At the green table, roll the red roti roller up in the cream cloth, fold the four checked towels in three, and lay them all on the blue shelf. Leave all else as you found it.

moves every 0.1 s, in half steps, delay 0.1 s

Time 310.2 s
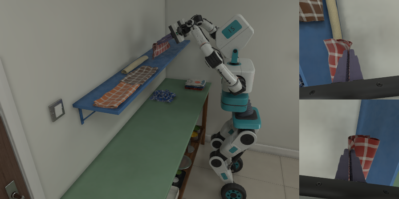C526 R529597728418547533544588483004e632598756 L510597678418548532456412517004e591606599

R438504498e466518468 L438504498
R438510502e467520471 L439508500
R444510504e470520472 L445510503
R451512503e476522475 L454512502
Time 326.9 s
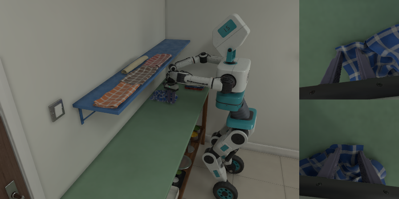C526 R546746780500600500566500425046e618660788 L540746738500600500425500567035e555660667

R499508502498500499490 L499510502500500500493
R497508503 L497510501
R498508504499500497496 L497510501500500500496
R498510504 L497510503
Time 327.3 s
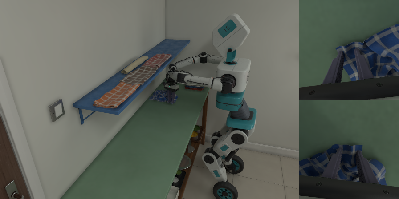C526 R545746780499600500566501425036e618660788 L540746738500600500425500567029e555660667

R498510504501500498495 L497510503500500500497
L495510502
R498510504499500497495 L497510503500500500495
R496510505 L494510504
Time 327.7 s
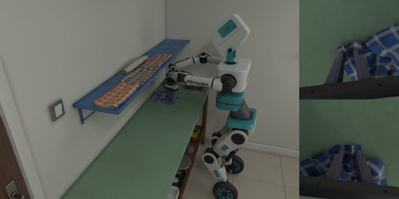C526 R545746781499600501566501425028e617661788 L539746739500600500426500567023e555661668

R498510504499500497496 L497512503500500500497
R498510506 L496510505
R498510504500500500495 L497510503500500500496
R496510505 L494512504
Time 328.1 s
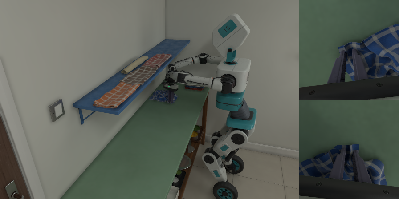C526 R544746782500600500566500425018e617661787 L539746739500600500426500567017e556661669

R498510504499500497496 L497512503501500498496
R498512504 L494510504
R498512504501500498495 L497512503500500500495
R495512507501500498495 L493512506499500502495
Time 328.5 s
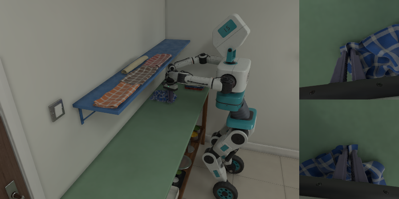C526 R544746782500600500566500425010e616662787 L538746739501600500426501567010e556661669

R492512508 L492512508
R494512508500500500500
R495512507
hold
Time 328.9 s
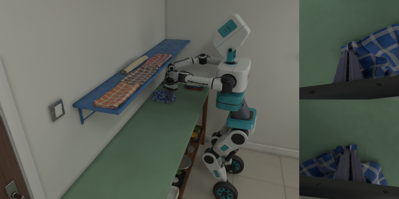C526 R543746783500600500566500425004e616662786 L538746740501600499426501567003e557662670

hold
R498492504504498502500 L494490504506498502500
R503472503507496505500 L497468503508496506500
R518452494511492509500 L505452493512492512500
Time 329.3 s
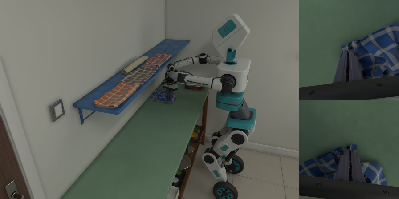C526 R543745783499600501567501425003e616661786 L537745740500600501425499566003e556661669

R534442486515490515500 L515444485515492517500
R545444482515486515500e557438546 L523444477515490517500e484436445
R550448480512484514500e555444539 L528448475511488515500
R553448477509482510500e554450532 L532448470508488512500
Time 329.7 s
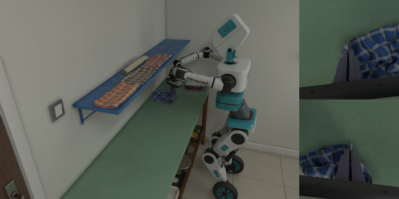C526 R551733780488599512572517433003e626650795 L541733737487599511422483560003e552650658

R555448473507482509500 L533450468507488509500
R552448470505484504500 L534448467504488506500
R549448471502486501500 L535446465502490501500
R547444470501488498500 L533444462499492497500
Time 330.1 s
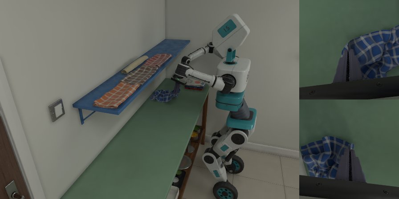C526 R562721774480597515578525443003e637641801 L548721730479597514418475552003e552639649

R546442469500488496500 L532442459497492497500
R544440469498488495500 L531442457497490497500
R544440469496488494500e524470499 L531440457498492495500e512464466
R542438468497490492500 L531438457496492494500e514464467
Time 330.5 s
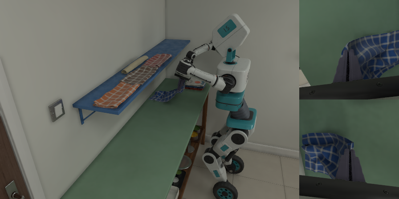C526 R572708767480597512584523450003e644635803 L555708720480597512414476546003e553631641

R542438468497492492500 L533438458496492494500e513468469
R542440468496492494500 L533440458494494493500e513472469
R542440468496492494500 L533440458496494494500e514474467
R541440470497492492500 L533440458496494494500e515476465
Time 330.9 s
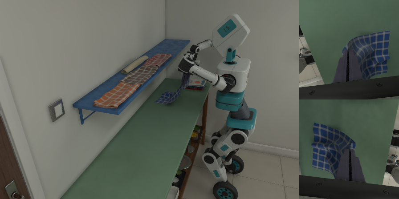C526 R581695760484598509588518455003e649628802 L562695711483598509411481542003e556624633

R541440470497492492500 L534442456497494492500e516476468
R541440470497492492500 L534440456495494491500e516478468
R541440470497492492500 L534440456495494491500e517480470
R539442469497494492500 L533442458495494491500e518480473
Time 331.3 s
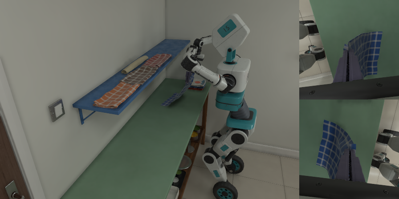C526 R590681753488599506591513460003e653623801 L570681701488599506409487539003e559619625

R541442470498494490500 L535442458495496491500
R543444470498496490500 L539442458495498491500
R546446469495498491500 L539444458497498492500
R548448468496498490500 L543448460495498491500
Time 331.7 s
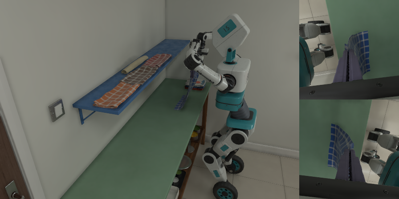C526 R599669746494600503593507464003e654618798 L578668692494600504407493536003e563615619

R549448471498500490500e512472481 L546450459495498491500
R554450471498500490500 L548450458495500491500
R556452470498500490500 L550452458495500491500e522480483
R552458474498500490500 L549460462492500492500e523480486
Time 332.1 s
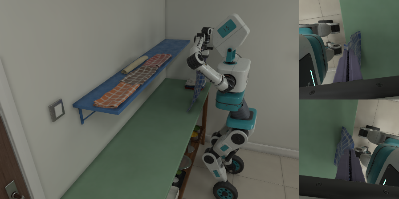C526 R610657739500600499593500465003e657612794 L588657683500600502407500536003e567612614

R546466478499502491500 L544466469494500493500
R537474483499502491500 L534474475496500494500
R527482488 L524480480496500494500
R515490495 L512490488
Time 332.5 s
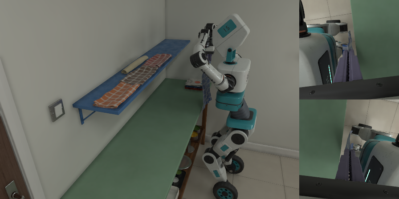C526 R619650734505600498593494464003e659608791 L597650677505600500407505536003e571609611

hold
hold
hold
hold
